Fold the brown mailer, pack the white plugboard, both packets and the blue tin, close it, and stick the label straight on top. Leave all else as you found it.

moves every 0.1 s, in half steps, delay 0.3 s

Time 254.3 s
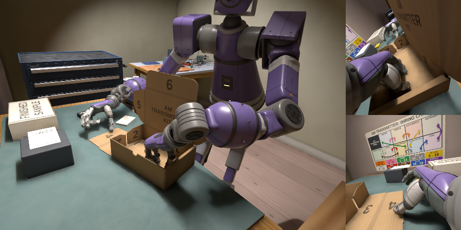C523 R437592423521561423418467452075t515502625i523592625m506592625r490540566e489572532 L499596376503600508579503439026t516474624i524433626m506432625r490460566e582557381

Lt497500500
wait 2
R489500502503498501500 L503482501
R484500508503496501500 L506440498
R481500512503496501500 L507406493502500503500
R483502514503496501500 L518408491502500506500t501500500
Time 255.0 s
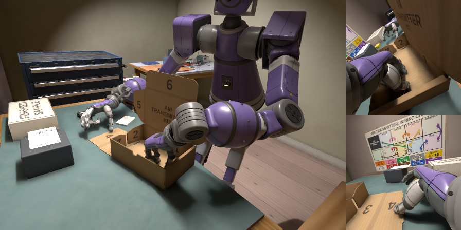C523 R436593423521561424419468452075t515502625i523592625m506592625r490540566e488572532 L499595377504600508579502439026t514474624i524433626m506432625r490460566e582557381

R481500512504494500500 L538434478503500512500
R483500511504494500500e480482506 L557466463506500520500
Re486488504 L569490456505500523500t501500500
L566500458505498523500
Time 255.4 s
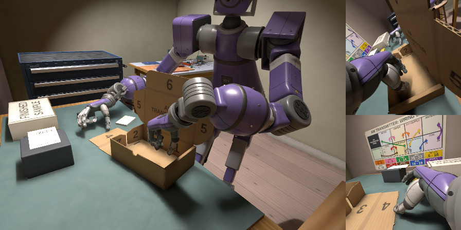C523 R432592426523563426420468448075t515502625i523592625m506592625r490540566e484568534 L502578374499600509579507439026t514473624i524433626m506432625r490460566e586552377

L549512469504498514500
R498502501 L528524480
R498502501 L509530492
L503526498
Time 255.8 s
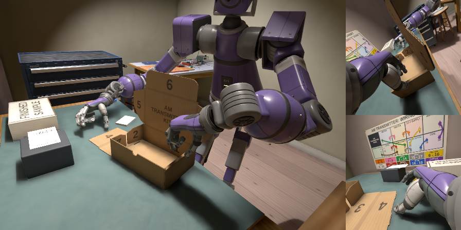C523 R431592426524564427421469447075t515502625i523592625m506592625r490540566e482567534 L515577366484598512578520440026t515474625i524433626m506432625r490460566e600555377

L503516498
L507512496m500500501
L510512494
L512512492
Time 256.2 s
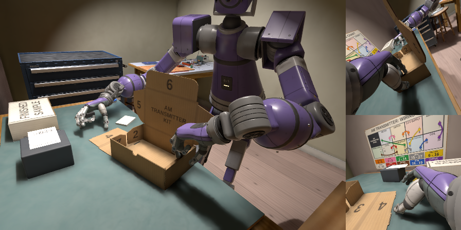C523 R431592427524564427421469447075t515502625i523592625m506592625r490540566e482567534 L516581365483598513577521440026t515474625i524433626m506432625r490460566e601557377

L512512492i500501499m500502500
L510512494m500503501
hold
hold
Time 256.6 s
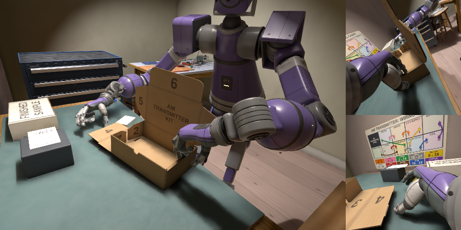C523 R431593427524564427421469447075t515502625i523592625m506592625r490540566e482567534 L518581363483598513577522440027t515473625i524432626m506431625r490460566e602556377

hold
hold
Lm500497502
hold
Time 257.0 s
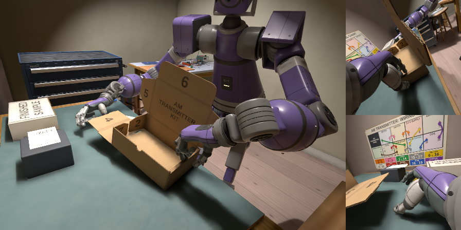C523 R431593427524564427421469447075t515502625i523592625m506592625r490540566e482567534 L518581363483598513577521440024t515473624i524433625m506436624r490460566e603556377

R502500499 Lm501496503
Lm501496503
R500500500
Lm500496502
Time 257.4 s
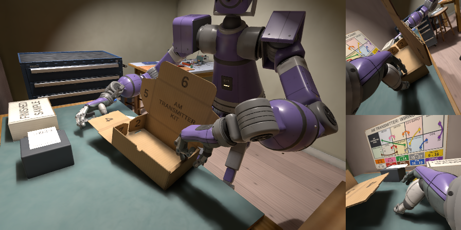C523 R431592427524564427421469447075t515502625i523592625m506592625r490540566e482567534 L518581363483598513577521440025t515473624i524433625m506435624r490460566e603556377

hold
Lm500497502
hold
Li500500501
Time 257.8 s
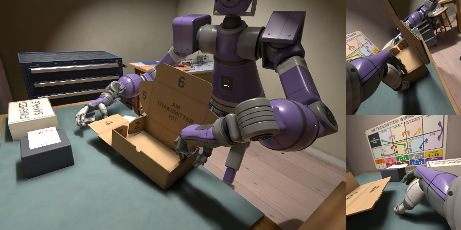C523 R431592427524564427421469447075t515502625i523592625m506592625r490540566e482567534 L518581363482598513577522440026t515473624i524433625m506431625r490460566e603556377

Lm500500501
Lm500501501
Li499501500m500502501
R506500494498502501500 Lm500503501
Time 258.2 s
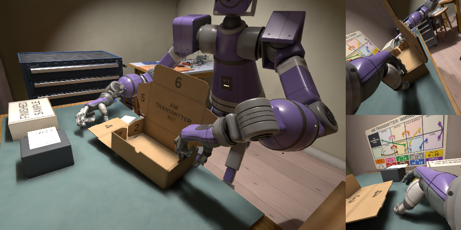C523 R431592427524564427421469447075t515502625i523592625m506592625r490540566e482567534 L518581363482598513577522440027t515473624i524432626m506430626r490460566e603556377

R517500486497504499500
R527500483494506499500 L500514500m500503500
R527500483494508499500 L497512502
R520500487496508500500 L494512506
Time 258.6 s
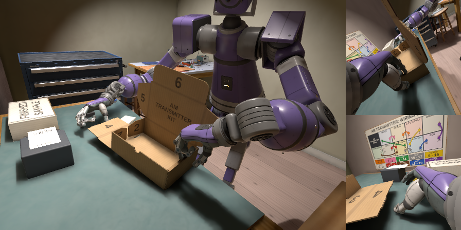C523 R432592426523563426421469448075t515502625i523592625m506592625r490540566e483568534 L518580363482598513577522440026t515473624i523433626m506431626r490460566e603556377

R507500493 L491512508m500502500
L491510508i501499500m500503500
L493510507
L484496512i501498500
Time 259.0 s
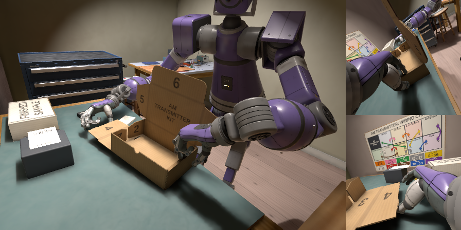C523 R436592423520561423418467453075t515502625i523592625m506592625r490540566e487571534 L517580364482598513577522440025t515473624i523434625m506432626r490460566e602556377

L471472521497502492500i500498500
L447466536498502485500m500499500
Rt500499500 L424480548495500474500m500498500
L424516548495500474500
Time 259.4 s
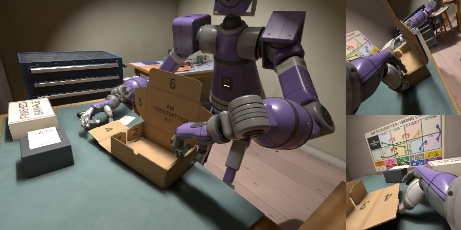C523 R436592423520561423418467453075t515502625i523592625m506592625r490540566e488571533 L514579366485598512577519440025t515473624i524433625m506435626r490460566e599556377

L444546536495500482500i500501500
L469572522498500489500
L486586511
L495584503
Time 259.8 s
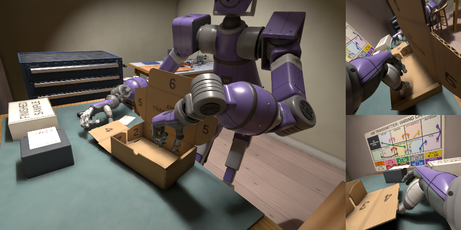C523 R436592423520561423418467453075t515502625i523592625m506592625r490540566e488571533 L502579375500600510579506439026t515473624i524432625m506433626r490460566e586552377

L498568501e505518511
L502558503
R495504496 L495490496502500499500
Rt501500500
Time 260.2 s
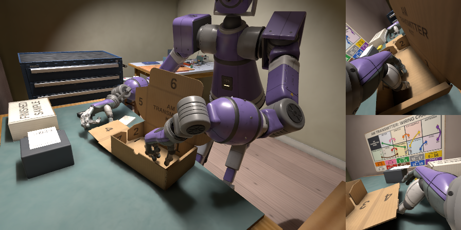C523 R437592423520561423418467453075t515502625i523592625m506592625r490540566e488571533 L499594376501600509579504439025t515473624i524433625m506433626r490460566e582557381

hold
hold
hold
L503510501500498500500
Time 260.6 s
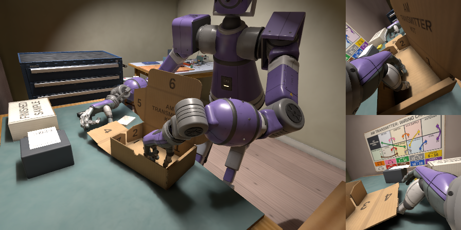C523 R436592423520561423418467453075t515501625i523592625m506592625r490540566e487571533 L498593376502600509579504439026t515474624i524433625m506433626r490460566e581556380

Rt500501500 L504518500499496498500
L506520501
L503518501500498500500
L503518501
